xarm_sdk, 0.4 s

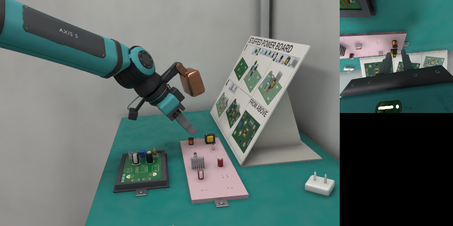R 789 222 56, 58 -8 -81, 14 99 0, 27. Camera 430 -477 344, 38 88 -29, 90 -42 -8
arm.set_servo_cartesian([789.2, 221.7, 56.4, -180.0, 36.1, 172.1])
arm.set_gripper_position(208)

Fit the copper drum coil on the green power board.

arm.set_servo_cartesian([789.5, 222.3, 48.1, -179.9, 36.0, 172.4])
